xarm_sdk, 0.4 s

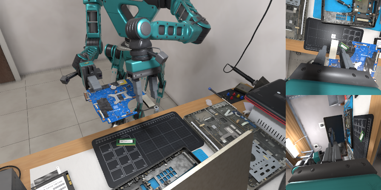R 620 92 909, 68 73 0, 0 0 -100, 4. L 612 268 922, 24 24 -94, 73 -68 1, 44. Camera 1094 399 1319, -75 -23 -62, -31 95 4
right.set_servo_cartesian([619.8, 92.0, 908.9, -89.8, -0.1, -43.1])
right.set_gripper_position(39)
left.set_servo_cartesian([611.9, 267.5, 921.6, 179.2, -20.1, 47.0])
left.set_gripper_position(395)

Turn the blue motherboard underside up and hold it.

right.set_servo_cartesian([619.6, 91.8, 911.6, -89.5, 0.1, -43.1])
right.set_gripper_position(3)
left.set_servo_cartesian([611.8, 267.6, 924.5, 179.2, -20.1, 47.0])
